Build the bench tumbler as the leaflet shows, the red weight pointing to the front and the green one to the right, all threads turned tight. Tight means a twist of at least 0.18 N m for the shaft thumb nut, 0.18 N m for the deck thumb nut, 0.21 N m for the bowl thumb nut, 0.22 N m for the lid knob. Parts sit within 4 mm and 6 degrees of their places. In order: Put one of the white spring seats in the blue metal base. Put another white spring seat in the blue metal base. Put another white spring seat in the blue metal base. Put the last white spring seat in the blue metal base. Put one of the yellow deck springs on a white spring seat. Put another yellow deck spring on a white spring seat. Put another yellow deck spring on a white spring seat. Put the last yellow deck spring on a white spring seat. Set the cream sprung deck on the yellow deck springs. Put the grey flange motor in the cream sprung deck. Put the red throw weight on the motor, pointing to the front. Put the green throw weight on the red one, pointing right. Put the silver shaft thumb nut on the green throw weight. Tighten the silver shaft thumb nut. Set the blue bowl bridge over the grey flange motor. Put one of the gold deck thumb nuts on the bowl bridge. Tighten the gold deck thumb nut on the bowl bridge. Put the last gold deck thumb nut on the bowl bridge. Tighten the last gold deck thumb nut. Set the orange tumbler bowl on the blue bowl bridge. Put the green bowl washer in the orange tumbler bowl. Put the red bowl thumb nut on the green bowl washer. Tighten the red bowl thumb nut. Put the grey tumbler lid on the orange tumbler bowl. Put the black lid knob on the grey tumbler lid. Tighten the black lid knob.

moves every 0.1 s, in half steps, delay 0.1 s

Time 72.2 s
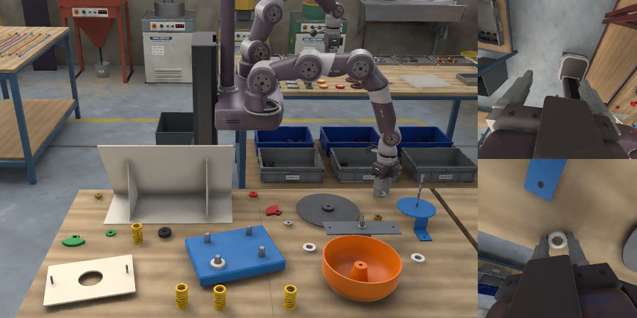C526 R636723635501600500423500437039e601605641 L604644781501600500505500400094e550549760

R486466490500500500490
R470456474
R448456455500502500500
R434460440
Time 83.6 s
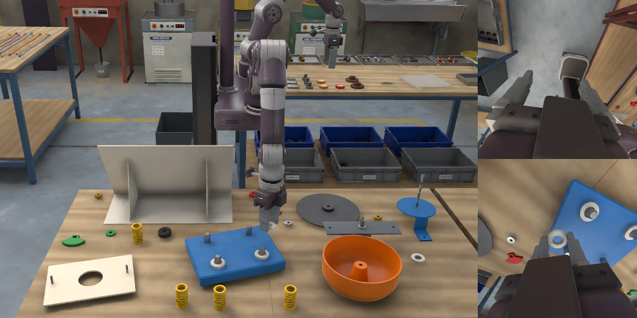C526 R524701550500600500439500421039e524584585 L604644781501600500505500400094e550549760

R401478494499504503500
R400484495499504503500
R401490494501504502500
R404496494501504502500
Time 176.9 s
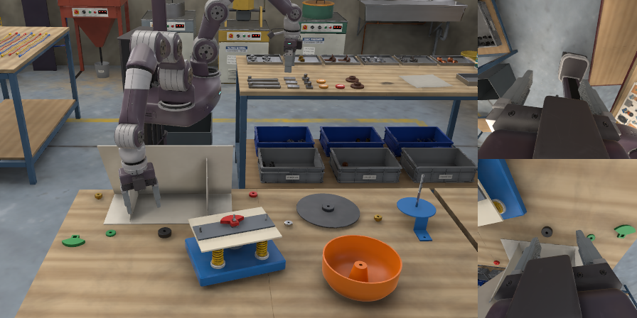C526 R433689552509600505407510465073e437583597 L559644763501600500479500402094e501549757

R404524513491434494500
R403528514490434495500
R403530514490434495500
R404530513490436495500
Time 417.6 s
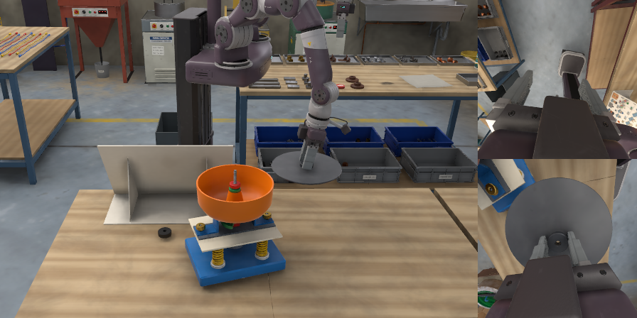C526 R555666584483599499494501600042e542550611 L609607764501600500478500402094e551513758

R460428466500494500500
R453436463501494502500
R446448456501492502500
R440460450498492501500
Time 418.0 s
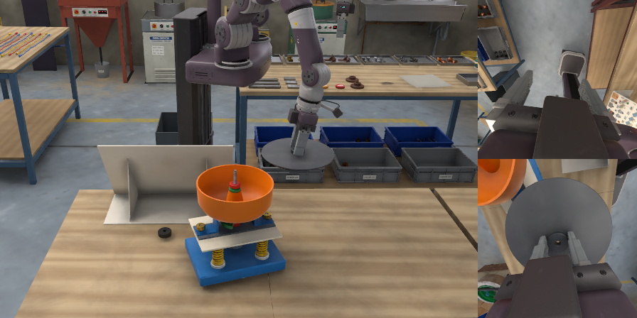C526 R545652576483599498489500599042e533539612 L609607764501600500478500402094e551513758

R437466450498492501500
R435470449500490500500
R434472447500490500500
R435474446498492501500
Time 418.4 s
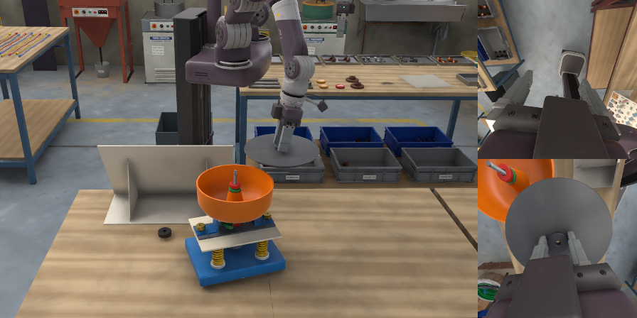C526 R532644565483599497482500598042e523536608 L609607764501600500478500402094e551513758

R434478447498492501500
R434482447498490501500
R432484446498490501500
R434486447498492501500
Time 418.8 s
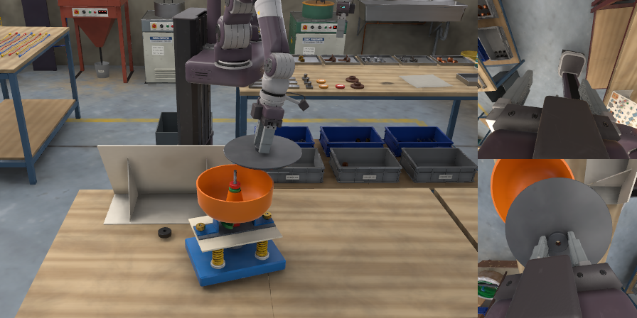C526 R517640553483598496476500597042e514536604 L609607764501600500478500402094e551513758

R435490449498492501500
R444496457498492501500
R460502471497494499500
R476508484
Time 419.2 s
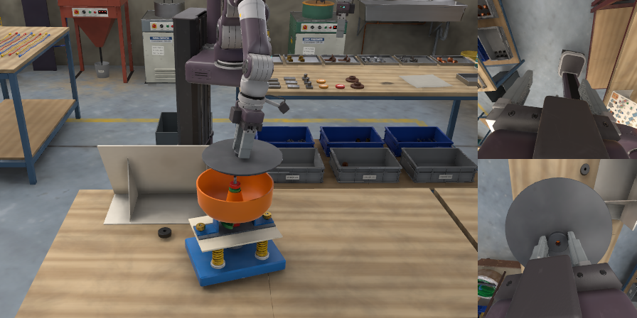C526 R503639542483598495469500595042e507540599 L609607764501600500478500402094e551513758

R489508493
R493504497
R496502500500498500500
hold
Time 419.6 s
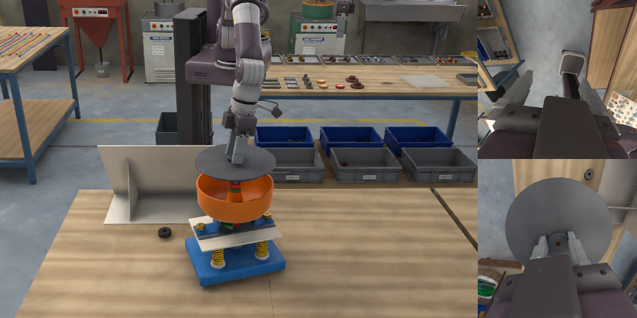C526 R500641539483598494468500595042e505543597 L609607764501600500478500402094e551513759

hold
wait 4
R500496504
hold
R499496506
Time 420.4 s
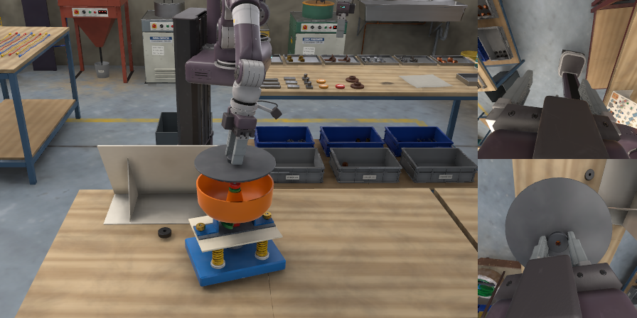C526 R500641539483598494468500595042e505543597 L609607764501600500478500402094e551513759

hold
hold
R498514501500502500500
R498528501
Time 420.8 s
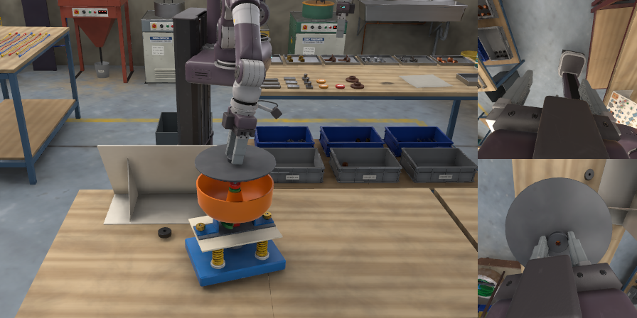C526 R500641539483598494468500595042e505543597 L609607764501600500478500402094e551513759

R499526503
R498518504
R498512504
R499506503
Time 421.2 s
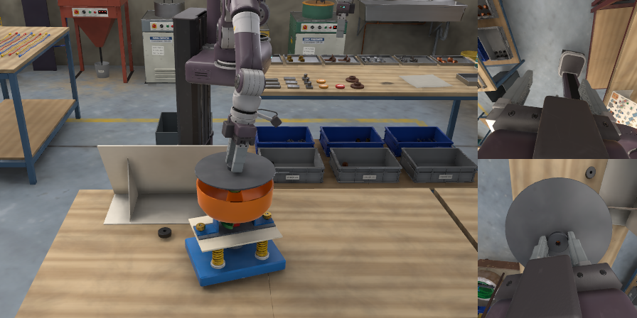C526 R500647539483598494468500595042e505547595 L609607764501600500478500402094e551513758

R499502503
hold
hold
hold
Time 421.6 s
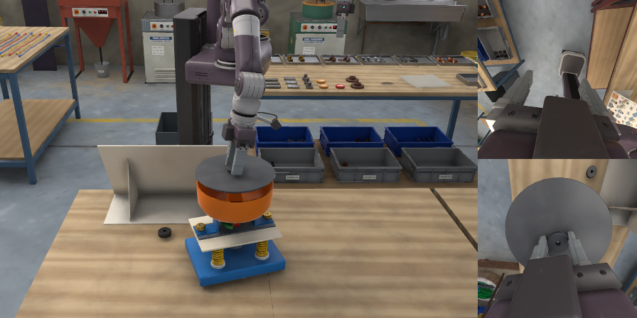C526 R500649539483598494468500595042e505548595 L609607764501600500478500402094e551513759

R498512504
R498526504
R499526503
R499520503
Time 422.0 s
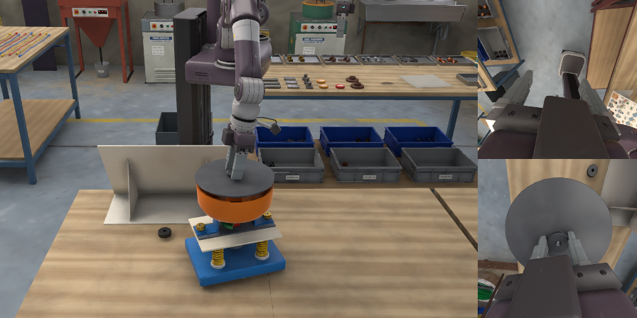C526 R500653539483598494468500595042e505550594 L609607764501600500478500402094e551513759

R499514503
R498508504
R498502504
hold
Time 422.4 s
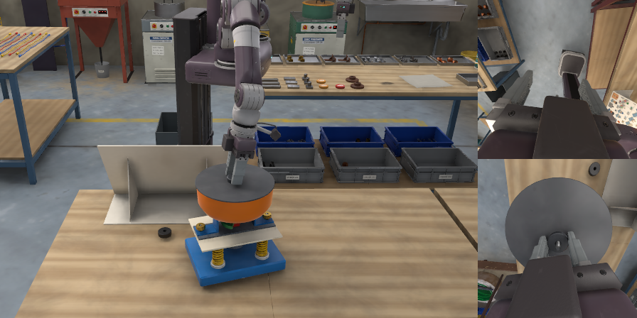C526 R500656539483598494468500595042e505552593 L609607764501600500478500402094e551513759

hold
hold
R499502503500500500512
hold
hold
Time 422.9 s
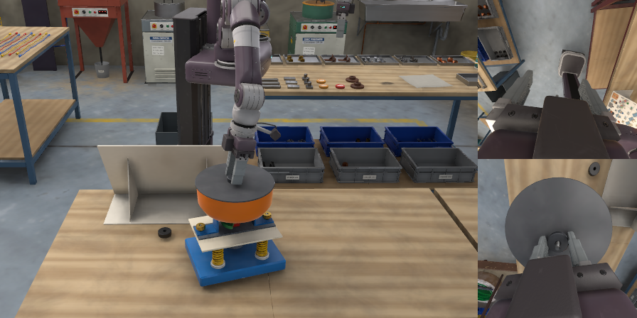C526 R500657539483598494468500595054e505553592 L609607764501600500478500402094e551513758

hold
R497482502500498500500
R493456504500494500500
R483442511504480500509
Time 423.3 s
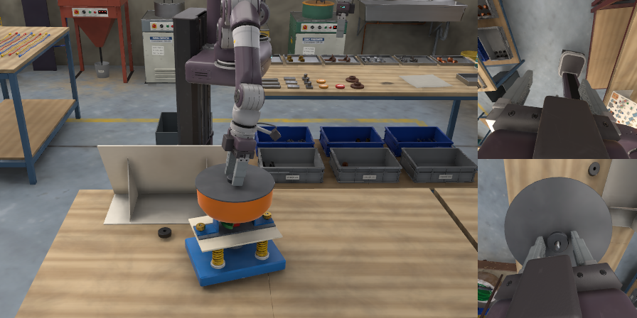C526 R500656539483598494468500595054e505552593 L609607764501600500478500402094e551513758

R468446520509462499500
R457460525511446498500
R450478529512436497500
R447496529514430496500
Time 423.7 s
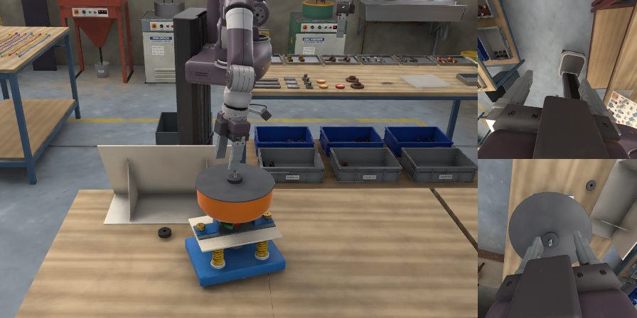C526 R494645542485599495443496582063e501543597 L609607764501600500478500402094e551513759

R445506530514428496500
R447512532511428495500
R447516532510430496500
R447518532508430497500
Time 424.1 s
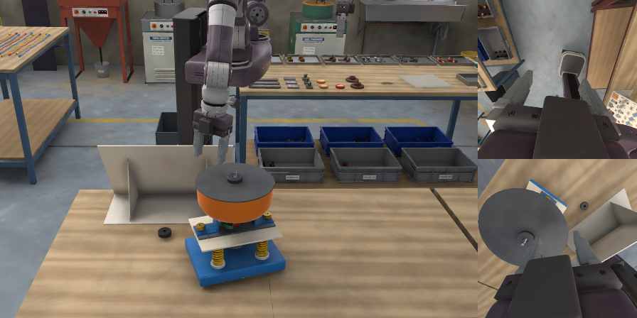C526 R482646548490600498409492540063e493541599 L609607764501600500478500402094e551513758

R447520532507428496500
R447528532505430497500
R450538529504434495500
R455554526502440496500
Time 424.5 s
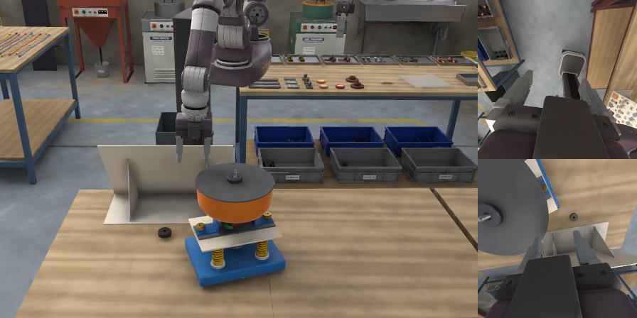C526 R470652555494600499401494486063e484543600 L609607764501600500478500402094e551513758

R459576521502446499500
R462592522502450499500e461562472 Le500502500
R463596521501452497500
R466596521501454497500
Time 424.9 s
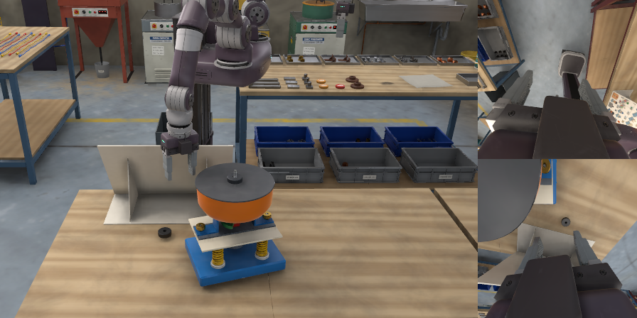C526 R460668560497600500416497446063e475553596 L609607764501600500478500402094e551513758

R466596521500454500500
R465596522497452499500
R465596522497452499500
R470592519498458501500
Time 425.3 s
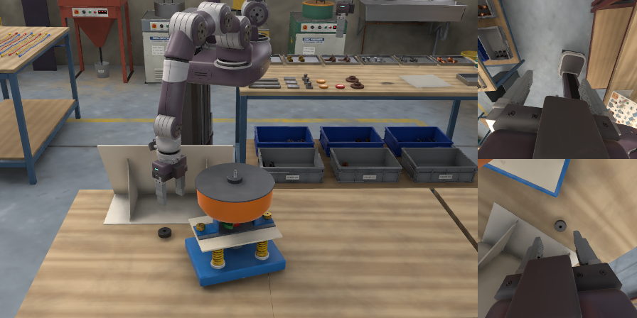C526 R452690564499600500440500420063e467571593 L609607764501600500478500402094e551513759

R476580515500466500500
R483560511498478501500
R492538505498488501500
R497520502
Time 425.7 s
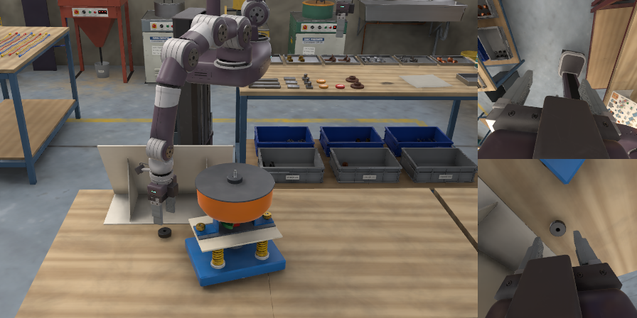C526 R447708567500600500463500407063e462588594 L609607764501600500478500402094e551513758

R500510500498498501500
R501504502
hold
hold
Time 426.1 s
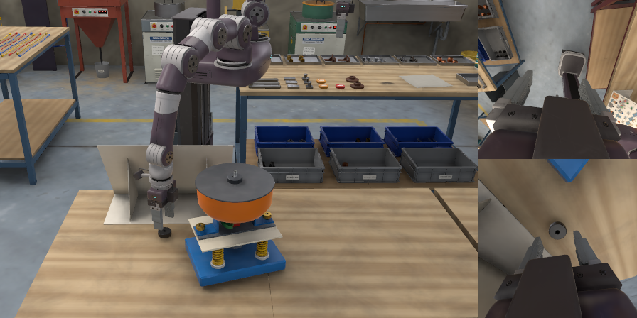C526 R446711567499600500466499406063e461592595 L609607764501600500478500402094e551513759

hold
hold
R502498499
hold
hold
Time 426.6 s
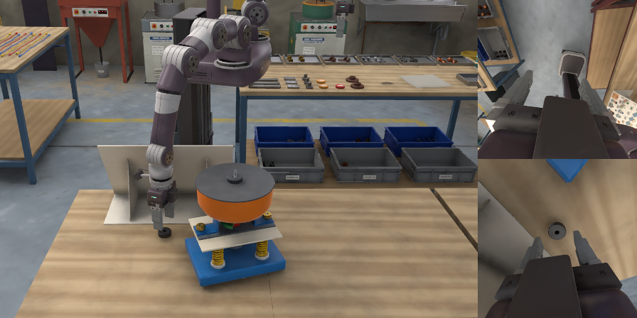C526 R446711567499600499465499406063e462592594 L609607764501600500478500402094e551513758

hold
R501524502
R501548502
R501546502
R501532502
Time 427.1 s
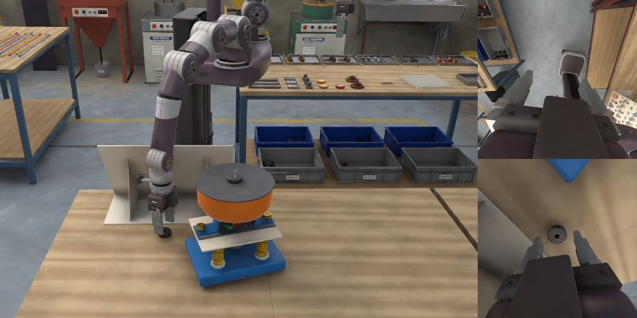C526 R446717567499600500465499406063e462598595 L609607764501600500478500402094e551513758

R502520503
R500512504
hold
hold
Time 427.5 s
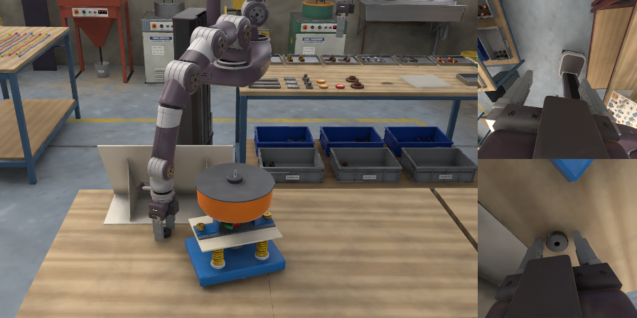C526 R446722567499600500465499406063e463604596 L609607764501600500478500402094e551513759

hold
R501498502500500500460
R501498502500500500460
R501498502500500500460
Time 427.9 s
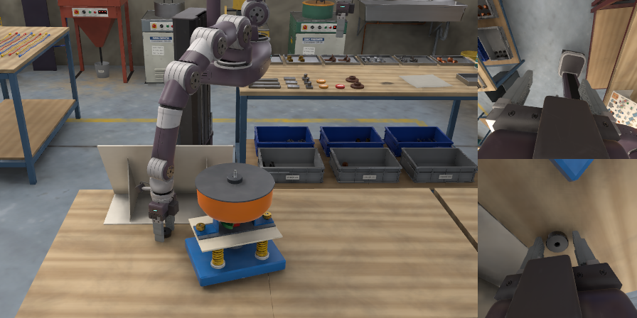C526 R446723567499600500465499406044e463604596 L609607764501600500478500402094e551513758

R501498502500500500490
R503484501500498500490
R506456498500494500490
R513430494500488500500
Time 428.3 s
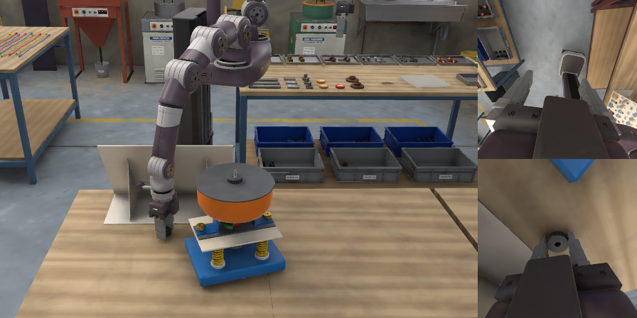C526 R447720567499600500467499406041e463603596 L609607764501600500478500402094e551513758

R522410491500480500500
R529400486500472500500
R534398486502470499500
R535398485503470498500
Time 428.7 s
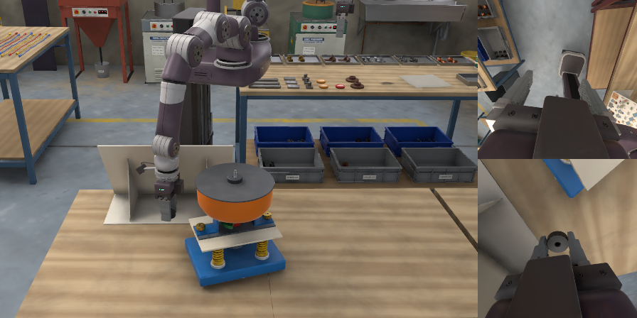C526 R452701564499600499483498401041e465584593 L609607764501600500478500402094e551513758

R535398485502470499500
R534400483501468497500
R533400484501468497500
R534398486502470499500
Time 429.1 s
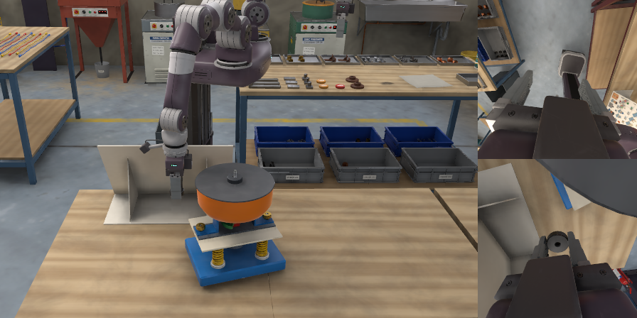C526 R459679560499600499506499400041e472564593 L609607764501600500478500402094e551513758

R535398485502470499500
R539404483502466499500
R544414479502460499500
R554430473502450499500
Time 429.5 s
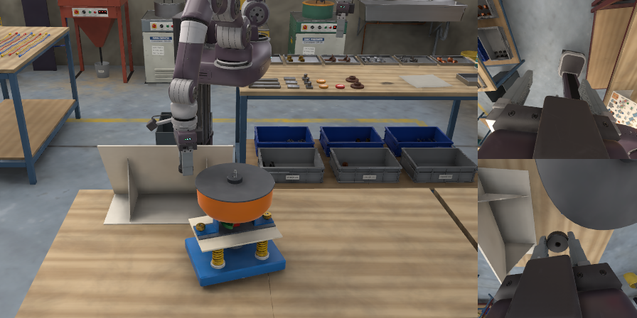C526 R468657556499600499531499405041e479547597 L609607764501600500478500402094e551513758

R568448466500438500500
R576460463500430500500
R580464461499428498500
R578468462501430497500
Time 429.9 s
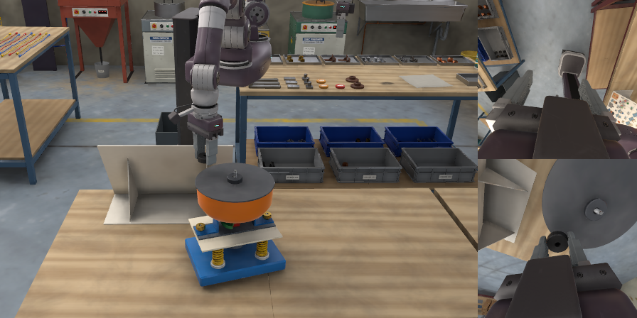C526 R483646548499600500572501430041e489542598 L609607764501600500478500402094e551513758

R573470466502432499500
R562476470499444498500
R545490481499460498500
R527502490499474498500
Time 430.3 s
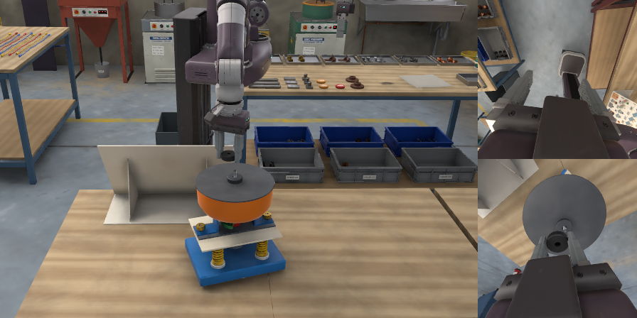C526 R498641541499600500595501470041e498543596 L609607764501600500478500402094e551513758

R511506495499486498500
R504506500
R501502502498498501500
R499500503
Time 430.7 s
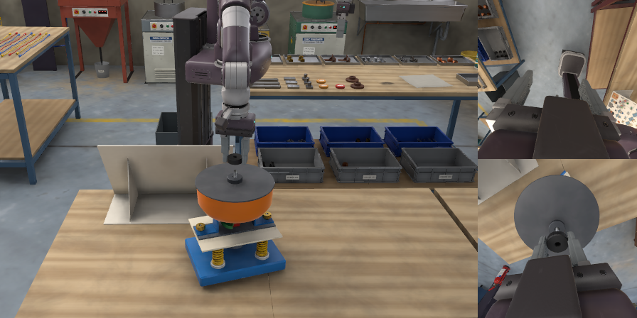C526 R501643539500600500598500480041e500545595 L609607764501600500478500402094e551513758

R499498503
R499498503
hold
hold
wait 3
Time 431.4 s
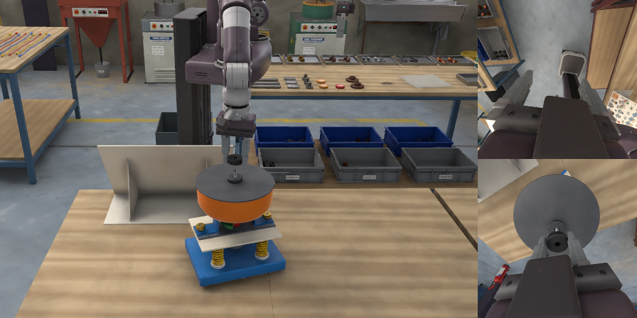C526 R501643539499600499598501480041e500545595 L609607764501600500478500402094e551513758

R498496504
hold
R498498504
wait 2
R499514506
R499528506499498498500
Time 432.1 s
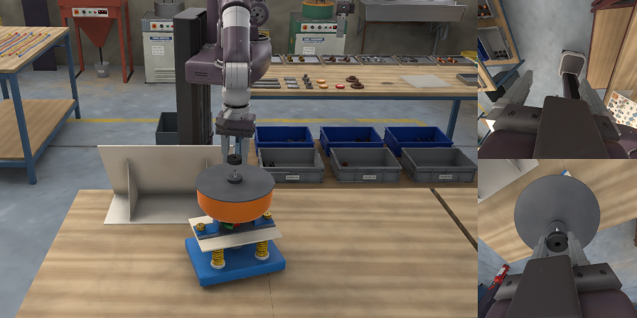C526 R501643539499600499598501480041e500545595 L609607764501600500478500402094e551513758

R499526503
R499516503
R498508504
hold
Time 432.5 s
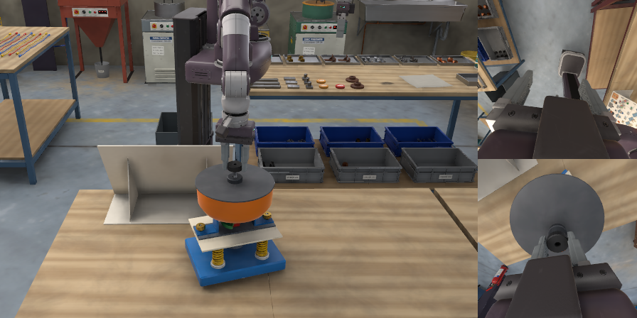C526 R501649539500600499598500481041e500548594 L609607764501600500478500402094e551513758

hold
R499502503
R499508503
R499510503
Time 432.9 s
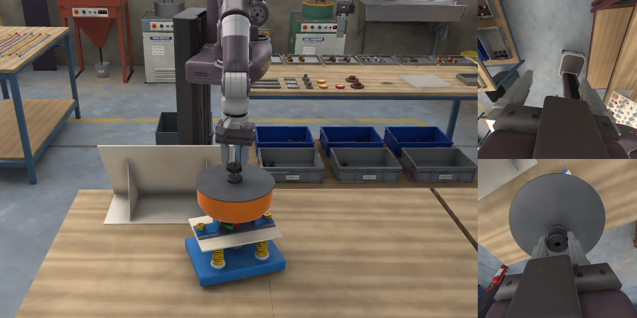C526 R501650540500600499598500481041e500548593 L609607764501600500478500402094e551513759

R499508503500508500500
R498504504500548500500
R498500504500588500500
R498500504500604500500
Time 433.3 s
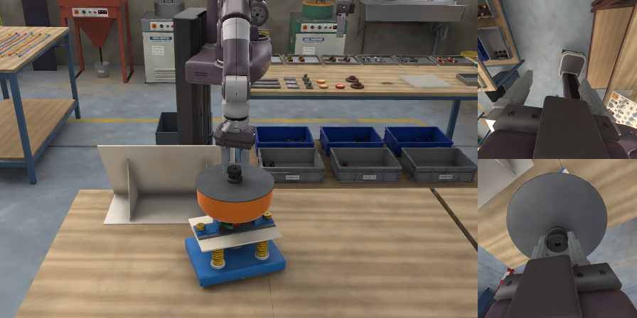C526 R501652539500600499594500466041e500549593 L609607764501600500478500402094e551513758

R498500504500608500500
R498500504500608500500
R498500504500610500500
R498500504500610500500
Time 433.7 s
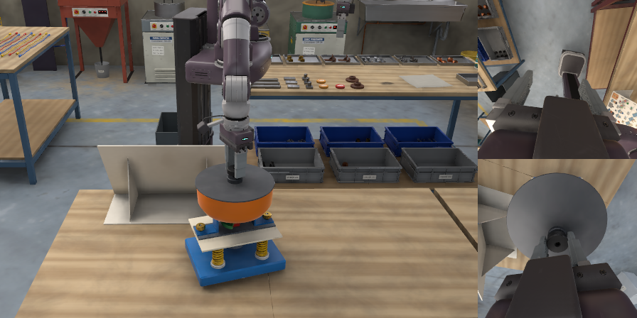C526 R501652539500600499539499408041e500550593 L609607764501600500478500402094e551513758

R498500504500610500500
R498500504500608500500
R498500504500608500500
R498500504500608500500
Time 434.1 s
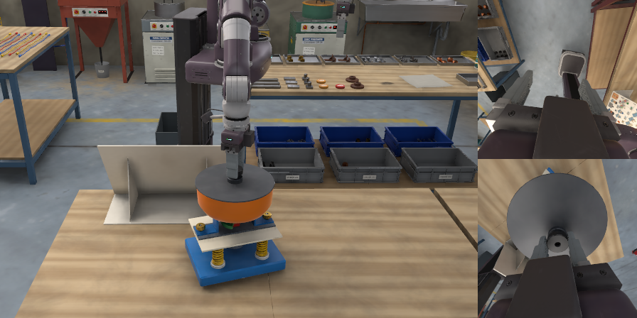C526 R501652539499600499458499409041e500550593 L609607764501600500478500402094e551513758

R498500504500608500500
R498500504500610500500
R496500505500608500500
R496500505500610500500
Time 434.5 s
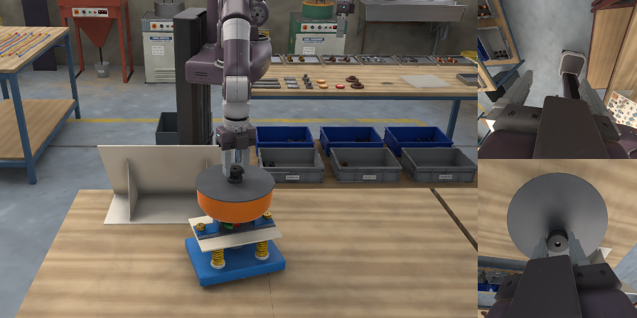C526 R501652539499600499405499470041e500550593 L609607764501600500478500402094e551513758

R498500504501608502500
R498500504501608502500
R499500506500608500500
R499500506500608500500
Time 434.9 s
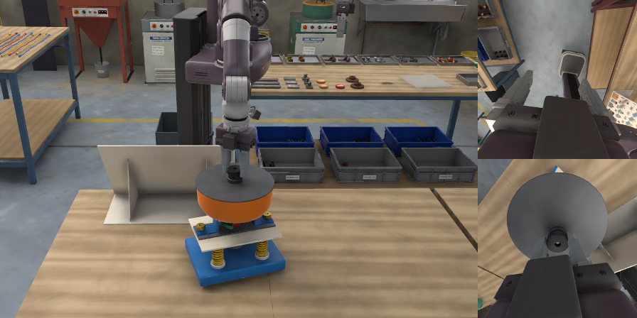C526 R501652539499600499414499551041e500550593 L609607764501600500478500402094e551513758

R499500506501608502500
R499500506500608500500
R499500506500608500500
R498500504502610499500
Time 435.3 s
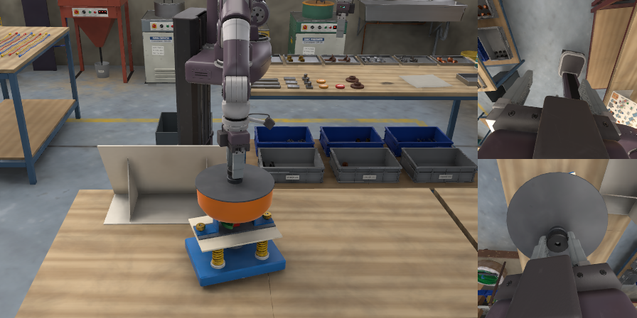C526 R501652539499600499479500598041e500550593 L609607764501600500478500402094e551513758

R498500504500610500500
R499500506500608500500
R498500504500608500500
R498500504500608500500
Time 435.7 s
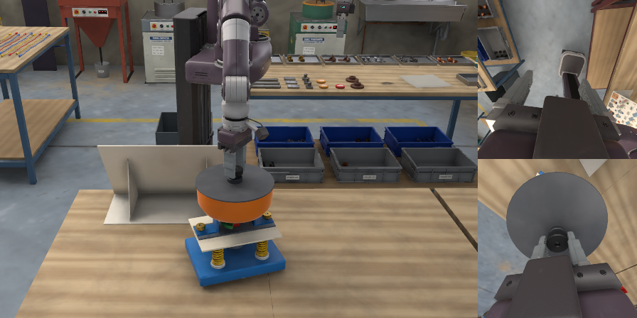C526 R501652539500600499559501581041e500550593 L609607764501600500478500402094e551513758

R498500504500600500500
R498500504500562500500
R498500504500522500500
hold
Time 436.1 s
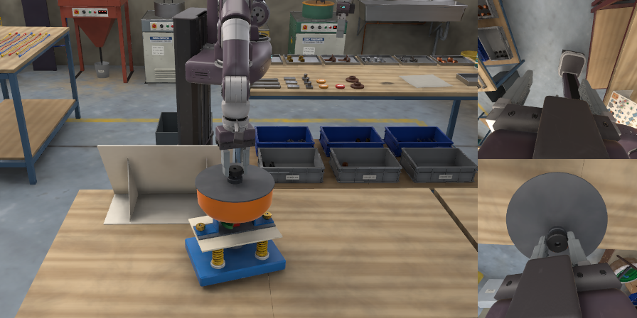C526 R501652539500600499597500526041e500550593 L609607764501600500478500402094e551513758

hold
R498500504500498500510
R498500504500498500508
hold
